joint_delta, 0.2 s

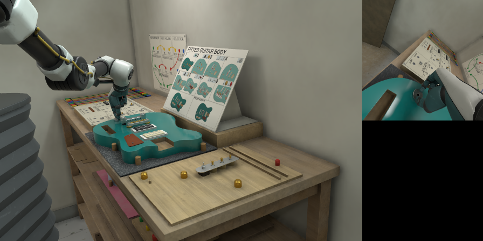R joints 48 -5 44 20 -61 -42, 650 -114 911, 2 0 -100, 77 63 1, 5, tips 16 30 124, 17 56 123, 7 44 69, -10 40 61, -21 40 55. Torso joints 457. Base. Camera -555 -654 1272, 93 21 -30, 20 -98 -7

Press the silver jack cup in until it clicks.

R498504466511523484495t500513497i500496499m500500498r500500498l500500498 B500500500
